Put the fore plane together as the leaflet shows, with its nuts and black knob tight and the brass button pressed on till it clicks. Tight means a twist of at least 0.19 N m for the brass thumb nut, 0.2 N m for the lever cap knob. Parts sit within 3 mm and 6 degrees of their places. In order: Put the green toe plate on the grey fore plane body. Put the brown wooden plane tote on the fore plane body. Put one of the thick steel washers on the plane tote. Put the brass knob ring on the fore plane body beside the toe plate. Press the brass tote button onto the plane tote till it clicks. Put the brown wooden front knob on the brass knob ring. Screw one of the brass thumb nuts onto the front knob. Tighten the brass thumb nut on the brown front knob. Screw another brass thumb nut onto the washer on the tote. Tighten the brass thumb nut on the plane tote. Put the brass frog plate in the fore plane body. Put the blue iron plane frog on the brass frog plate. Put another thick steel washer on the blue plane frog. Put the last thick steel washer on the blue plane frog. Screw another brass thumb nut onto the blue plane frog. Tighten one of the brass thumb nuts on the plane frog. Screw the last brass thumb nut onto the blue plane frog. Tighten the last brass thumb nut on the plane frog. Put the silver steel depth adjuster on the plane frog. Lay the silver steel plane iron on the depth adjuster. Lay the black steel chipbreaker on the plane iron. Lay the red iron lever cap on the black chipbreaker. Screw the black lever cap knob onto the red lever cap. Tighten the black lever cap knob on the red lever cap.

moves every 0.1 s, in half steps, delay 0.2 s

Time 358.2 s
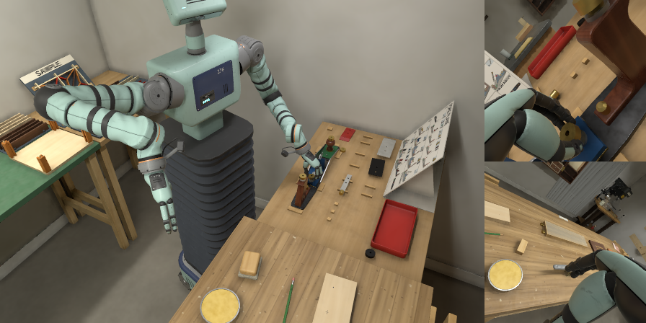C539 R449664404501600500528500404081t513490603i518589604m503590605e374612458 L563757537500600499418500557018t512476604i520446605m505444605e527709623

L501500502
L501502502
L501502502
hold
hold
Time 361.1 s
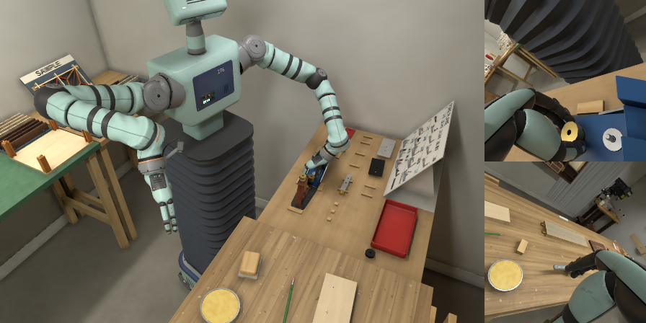C539 R449664404501600500528500404081t513490603i518589604m503590605e374612458 L563758537501600501586499551026t515480604i519442605m505441605e571675604

L501498502498402499500t499502500i500498500m500499500e501472554
L499498502498418499500i500499500
L496496501498428501500i500499500e495490532
L490496499498426501500t499500500e458546559
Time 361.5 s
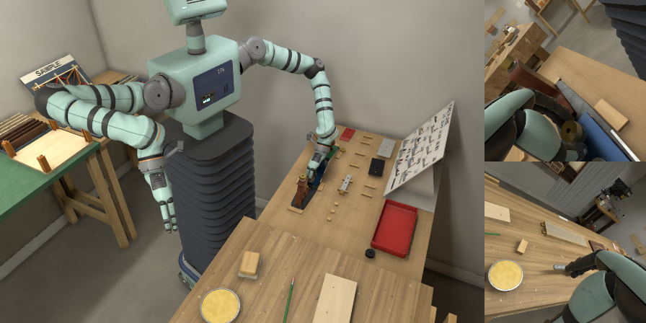C539 R449663404501600500528500404081t513490603i518589604m503590605e374612458 L564758537501600501539499592030t514482604i519440606m505440605e571670615

L492496498498414499500e414600575
L499498502499402498500t499500500e386620563
L505498505499394496500
L505498505499392496500
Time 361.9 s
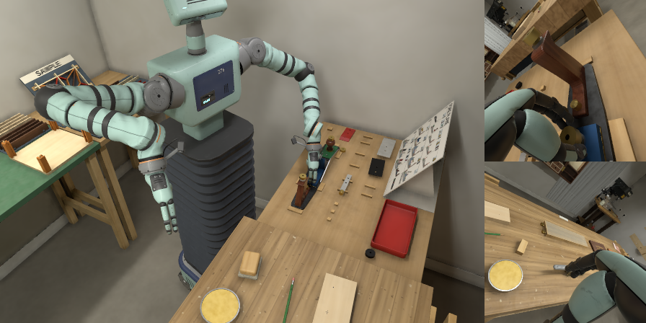C539 R449663404501600500528500404081t513490603i518589604m503590605e374612458 L562758537498600501477499597030t513482604i519439606m505439605e556687628

L505498504499390496500
L503498503501390496500t500495500i501505500m500504500
L501498502503390497500
L497500503502406499500t500495500i500506500m500504500
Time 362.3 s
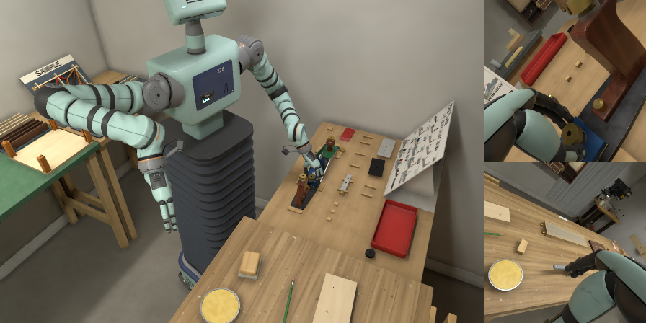C539 R449663404501600500528500404081t513490603i518589604m503590605e374612458 L563757537499600499413500549029t513482604i520440606m505440605e527710622

L497498503502448499500t501500500i500506500m500504501e441524444
L499500502503500497500t501501500i500506500m500504501
L501500502501556496500t500497499i500502499m500501499
L501500504500594500500t500490498i499504498m500502498e611446592
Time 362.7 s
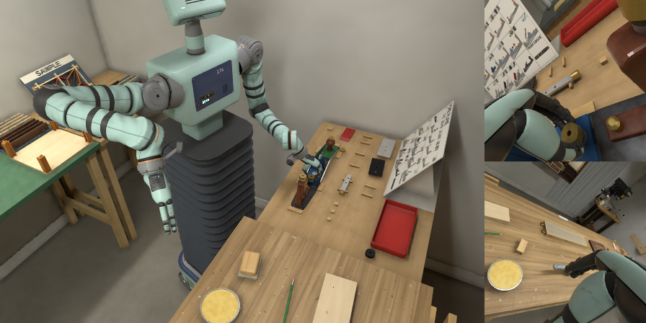C539 R448664404501600500528500404081t513490603i518589604m503590605e374612458 L563757537500600499401500512022t513480605i520446606m505444606e513716611

L498498506502606501500t501484496i498506497m500505497
L499498504502610501500t501481494i498508497m500507497
L499498502499612502500t500483495i499509497
L501498502499606504500i499509497m499508497
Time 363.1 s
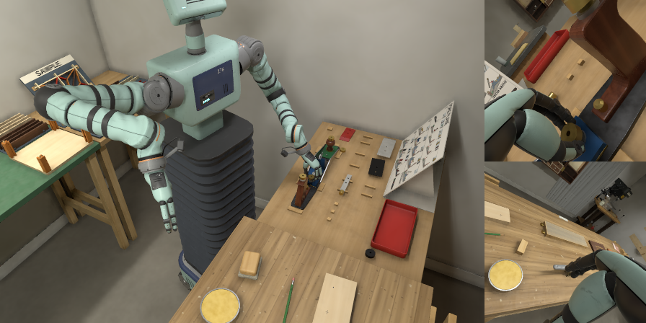C539 R449663404501600500528500404081t513490603i518589604m503590605e374612458 L562758537501600501446500584019t514477604i520446605m506445605e539701627

L501496502499598504500
L501496502501594502500
L505496504501584502500
L510496503500574500500e539456449
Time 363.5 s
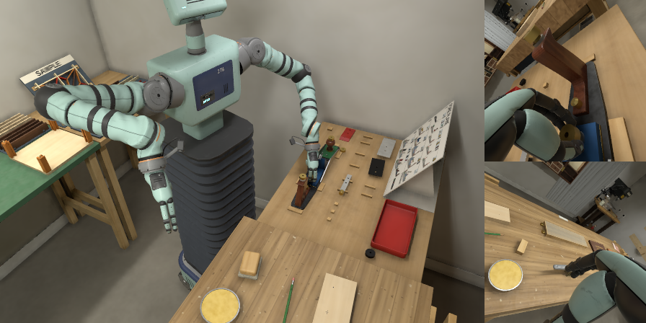C539 R449663404500600500528500404081t513490603i518589604m503590605e374612458 L562758537501600500509500600018t513477604i520448604m505445604e565677623

L508496502500572500500e506506471
L504496501499586502500
L504496501499602502500t497485496m500507498
L502496499499610502500
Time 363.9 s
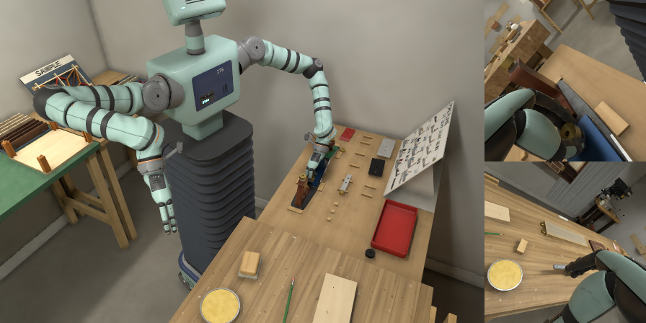C539 R448664404501600500528500404081t513490603i518589604m503590605e374612458 L563758538501600501563499577018t515476604i520446605m505445604e570674613

L503496497499610502500
L501496496500610500500
L499496498501604498500t498489496i499507498m500507497e500496411
L499496498502566501500t499496499i499503499m500503499
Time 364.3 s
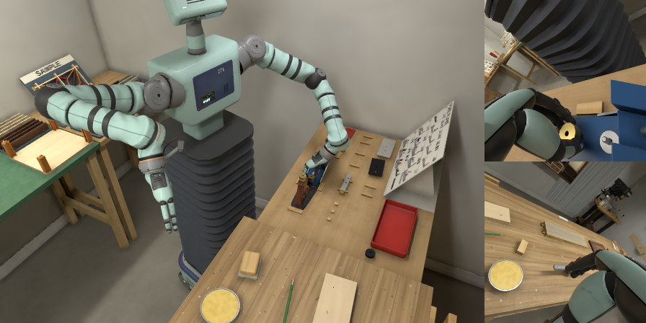C539 R449663404500600500528500404081t513490603i518589604m503590605e374612458 L563758538500600499600500496018t514476604i520446605m505444605e570677596

L499496498502524501500t501500500i500499500m500499500
Lt500501500i500498500
Lt500502500i500498500m500498500
Lt499502500i500498500m500498500
